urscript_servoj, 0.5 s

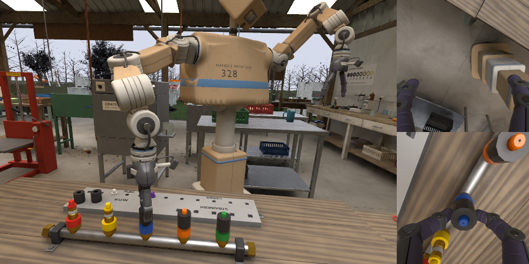R joints 55 53 -65 60 -76 -15 94, 383 -491 950, 0 0 -100, 100 -6 0, 27, tips 0 -21 145, 0 23 146. L joints -16 144 19 126 -51 36 -114, 303 359 1261, 0 0 -100, 0 -100 0, 126, tips 0 75 146, 0 -74 147. Torso joints 701. Base. Camera 848 -580 1275, -87 44 -23, 44 90 4
servoj([0.9594, 0.9173, -1.1419, 1.0390, -1.3185, -0.2674, 1.6369]) # right
rq_move(201) # right
set_thumb([0.000, -0.021, 0.145]) # right
set_index([0.000, 0.023, 0.146]) # right
servoj([-0.2721, 2.5058, 0.3338, 2.1989, -0.8877, 0.6268, -1.9835]) # left
rq_move(0) # left
set_thumb([0.000, 0.075, 0.146]) # left
set_index([0.000, -0.074, 0.147]) # left
set_torso([0.701])
set_base([0.000, 0.000, 0.0000])

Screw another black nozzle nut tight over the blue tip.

servoj([0.8777, 0.8918, -0.9577, 1.0132, -1.3690, -0.3689, 2.6665]) # right
rq_move(231) # right
set_thumb([0.000, 0.009, 0.130]) # right
set_index([0.000, -0.019, 0.123]) # right
servoj([-0.2758, 2.5061, 0.3339, 2.1977, -0.8864, 0.6247, -1.9833]) # left
set_base([0.000, 0.000, 0.0002])
